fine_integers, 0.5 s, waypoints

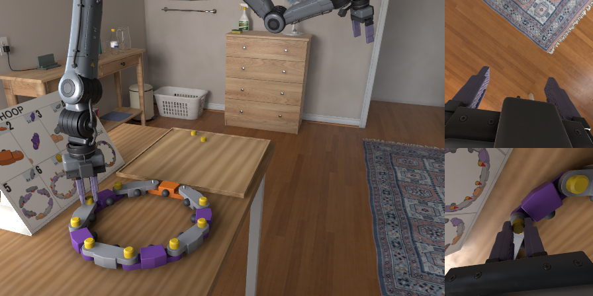R 102 -713 47, 0 0 -100, 62 78 0, 21. L 640 354 386, 21 28 -94, 57 -81 -11, 94. Base. Camera 762 -1337 561, -37 84 -40, 91 41 2
10197,-71346,4747,-10401,-29642,-18,2071,63951,35426,38632,-27783,-8452,-4241,9400,0,0,0

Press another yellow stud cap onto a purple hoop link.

10021,-71387,4934,-10394,-29636,9,3371,63941,35422,38617,-27783,-8452,-4239,9400,-22,11,0
